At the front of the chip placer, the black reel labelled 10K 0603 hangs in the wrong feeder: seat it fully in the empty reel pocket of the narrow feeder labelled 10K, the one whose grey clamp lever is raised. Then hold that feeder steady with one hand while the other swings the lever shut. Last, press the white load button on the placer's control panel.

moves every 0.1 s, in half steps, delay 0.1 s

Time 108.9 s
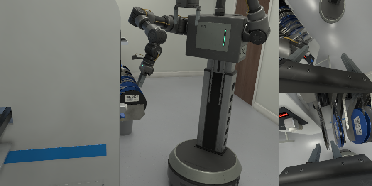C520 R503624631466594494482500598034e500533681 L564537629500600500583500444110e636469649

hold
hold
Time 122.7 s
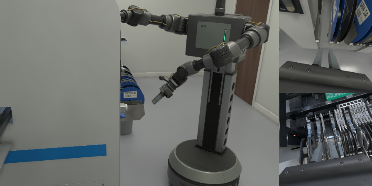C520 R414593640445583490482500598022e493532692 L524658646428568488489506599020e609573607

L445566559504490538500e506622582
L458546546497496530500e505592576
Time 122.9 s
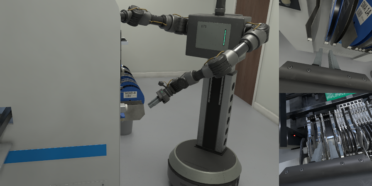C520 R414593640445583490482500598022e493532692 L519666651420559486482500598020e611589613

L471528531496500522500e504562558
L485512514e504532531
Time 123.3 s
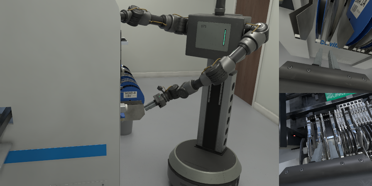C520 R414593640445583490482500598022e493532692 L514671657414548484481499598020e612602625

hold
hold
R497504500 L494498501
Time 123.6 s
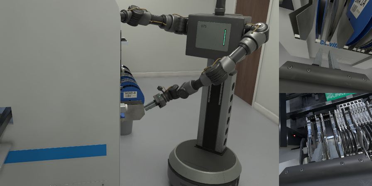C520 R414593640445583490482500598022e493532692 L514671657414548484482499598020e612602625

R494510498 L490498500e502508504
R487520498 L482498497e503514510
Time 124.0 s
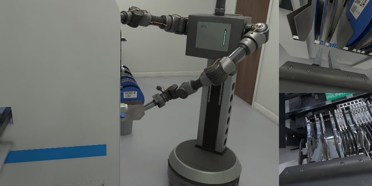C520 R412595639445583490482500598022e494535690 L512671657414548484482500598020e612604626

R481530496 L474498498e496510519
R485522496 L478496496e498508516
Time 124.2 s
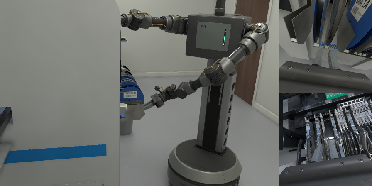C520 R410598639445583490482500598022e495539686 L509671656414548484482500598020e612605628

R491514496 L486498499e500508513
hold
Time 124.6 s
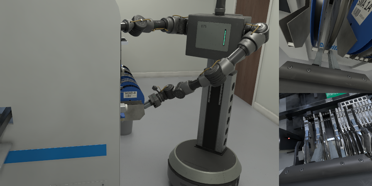C520 R408602639445583490482500598022e498546681 L506671656414548484482500598020e612606631

R500498497500500500478 L500500497500500500480
hold
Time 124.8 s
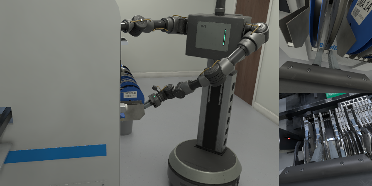C520 R408602639445583490482500598022e498546681 L506671656414548484482500598020e612606631

R500500500 L500500500
hold
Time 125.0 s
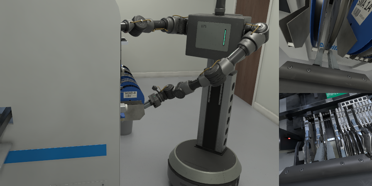C520 R408602638445583490482500598004e498546681 L505671656414548484482500598014e612606631

hold
hold
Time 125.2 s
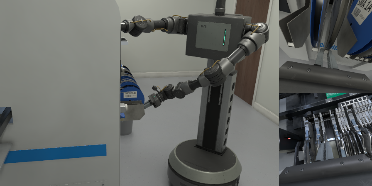C520 R408602638445583490482500598004e498546681 L505671656414548484482500598014e611606631

hold
R500500500
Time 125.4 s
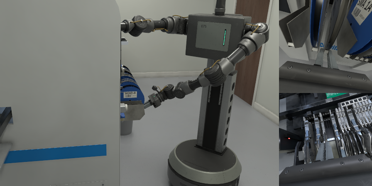C520 R408602638445583490482500598004e498546681 L505671656414548484482500598014e611606631

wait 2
R508506503501500498500
R516512505501500496500e489488512
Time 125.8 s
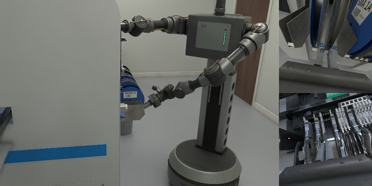C520 R408602638445583490482500598004e498546681 L505671656414548484482500598014e611606631

R531524506501500488500e488484519
R546538509503500480500e488488519
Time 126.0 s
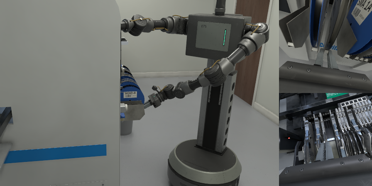C520 R409603639445583490481500598004e497544683 L505671656414548484482500598014e611606631

R550550510504500475500e492500511
R549556512505500474500e499512502
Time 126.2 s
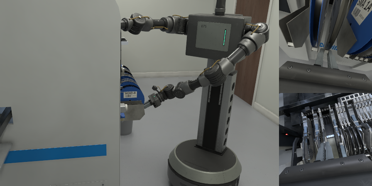C520 R414606639451586491481500598004e496543684 L506671656414548484482500598014e611606631

R541556509504500475500e506524489
R532554507504502478500
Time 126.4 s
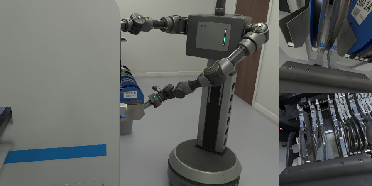C520 R417610640455589492481500598004e496544684 L506671656414548484482500598014e611606631

R524546505502500484500
R519540504501500488500
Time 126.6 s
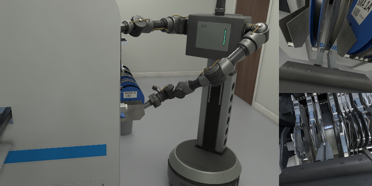C520 R419614641461592493481500598004e497547682 L506671656414548484482500598014e611606631

R515534504502502491500
R512532504 L499498502
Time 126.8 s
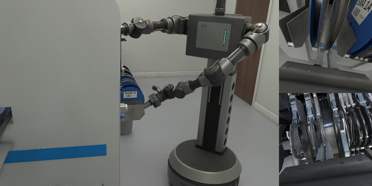C520 R420616641462592493481500598004e497549682 L506671656414548484482500598014e611606631

R513538502
R515544504
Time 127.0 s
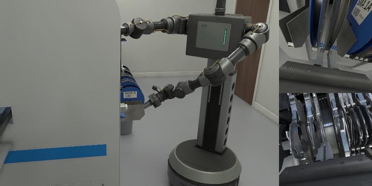C520 R420617641462592493482500598004e498550682 L506671656414548484482500598014e611606631

R515548504
R515550504
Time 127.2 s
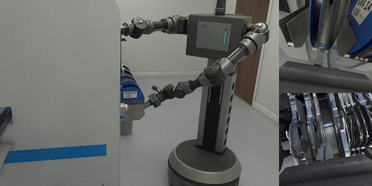C520 R420617641461592493482500598004e497549682 L506671656414548484482500598014e611606631

hold
R512536501500500493500 L500498500
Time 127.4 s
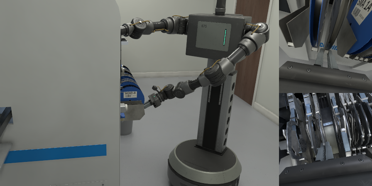C520 R421619641462592493482500598004e497550682 L506671656414548484482500598014e611606631

hold
hold
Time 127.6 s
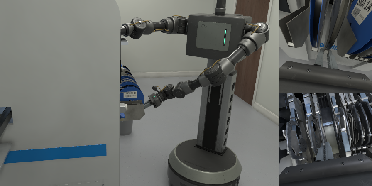C520 R421619641462592493482500598004e497550682 L506671656414548484482500598014e611606631

hold
R510538503
R513540502
R513542502
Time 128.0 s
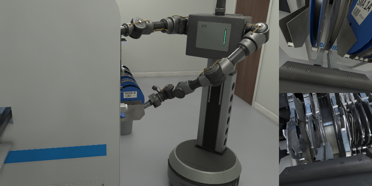C520 R421619641462592493482500598004e497550683 L506671656414548484482500598014e611606631

R513544502
hold
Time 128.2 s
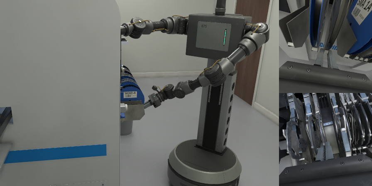C520 R421619641462592493482500598004e497550683 L506671656414548484482500598014e611606631

hold
R510536503
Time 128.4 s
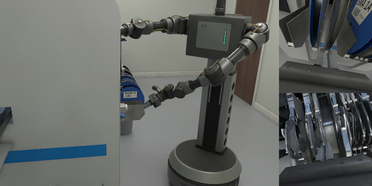C520 R421620641462592493482500598004e497550683 L506671656414548484482500598014e611606631

hold
hold
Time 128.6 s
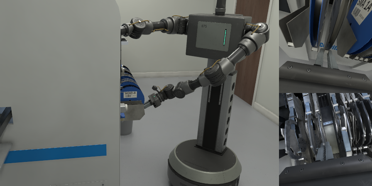C520 R421620641462592492481500598004e496550684 L506671656414548484482500598014e611606631

hold
R506518502
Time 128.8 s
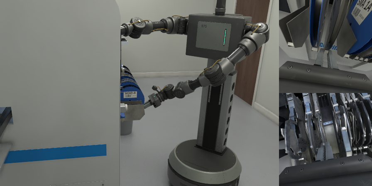C520 R421620641462592492481500598004e496550684 L506671656414548484482500598014e611606631

R503502502502500494510 L500498500500500500510
R502498501 L500498500500500500506
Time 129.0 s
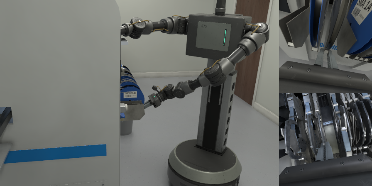C520 R421620641463593493481500598004e497550683 L506671656414548484482500598014e611606631

hold
R506500502
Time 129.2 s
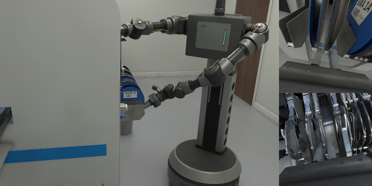C520 R421620641464593493481500598014e497550682 L505671656414548484482500598020e611606631

R506498502 L503500500
R506490502 L509502502
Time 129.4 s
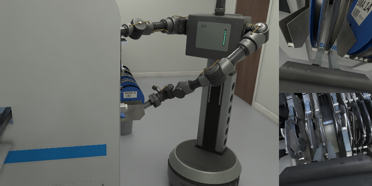C520 R422620641464593493481500598014e497550682 L506670656414548484482500598020e611606631

R508478503500500500486 L520504503e517512488
R515458504500498503500 L539504502
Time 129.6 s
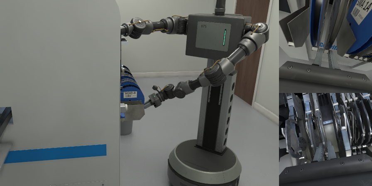C520 R422618641464593493481500598013e496548683 L507671656414548484482500598020e613607630

R523438503499494504500 L554506498
R532420504499482504500 L570510490
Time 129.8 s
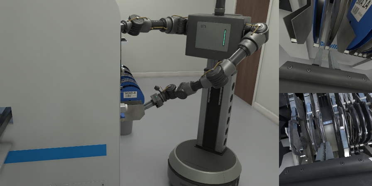C520 R423616641464593493481500598004e495545686 L510671656414549484482500598020e614608628

R545390504498470506500 L582508482
R558380503498458506500 L592508474
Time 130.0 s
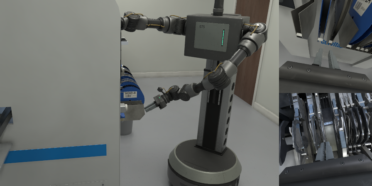C520 R424610641464593491475500597000e490540693 L516673655415549484482500598020e617608624

R552398504496452505500 L587512471e552512454
R537426498498452503500 L559518472e553520467
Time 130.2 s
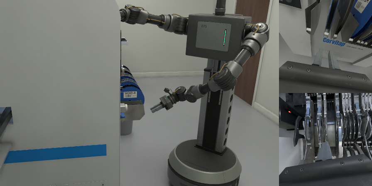C520 R432594642463591483457500590000e487528706 L529673652414548484482500598020e624609616

R536444492498454503500 L533518480e538518479
R557456481496464505500 L514506491
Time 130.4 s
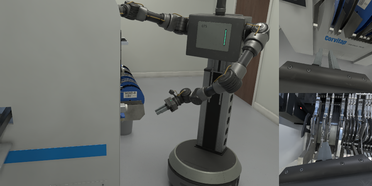C520 R435589641465591476444500583000e485524713 L532676649414549484482500598020e629611614

R586462470494474505500 L511500498
R608480454492484507500
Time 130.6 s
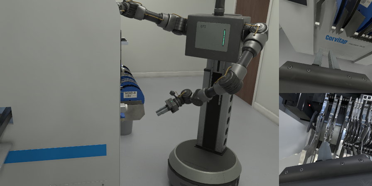C520 R443585639465589471436500577000e485522716 L533675649414548484482500598020e629611613

R615498444494490508500 L501500498
R614510439494492508500e512492471
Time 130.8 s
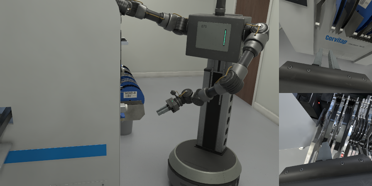C520 R452584635464588468433500575000e485521717 L534675649414548484482500598020e629611613

R614510439492492507500e517488458
R617504438491492508500
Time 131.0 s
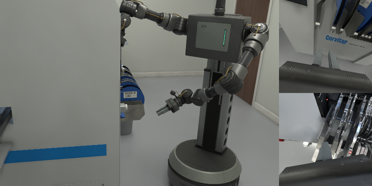C520 R462585629463586465431500573000e486521714 L533676649414548484482500598020e629611613

R615500434490494510500
R592490422487492510500
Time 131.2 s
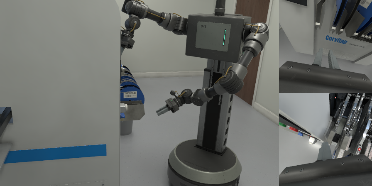C520 R477585621460583461429500571000e490519706 L533675649414548484482500598020e629611613

R570480405485490514500
R543468387480490517500 L500502500
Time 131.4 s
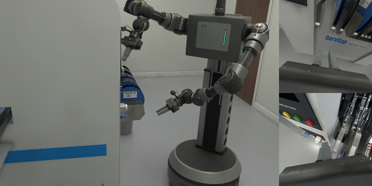C520 R483584615459580457428500569000e491519702 L533675649414548484482500598020e629611614

R527460378477490520500
R520456374474490521500e545498434
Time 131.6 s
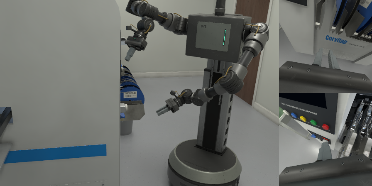C520 R487581603455574450426500567000e495519695 L533676649414548484482500598020e629611614

R518458373473490522500
R516474376473496525500
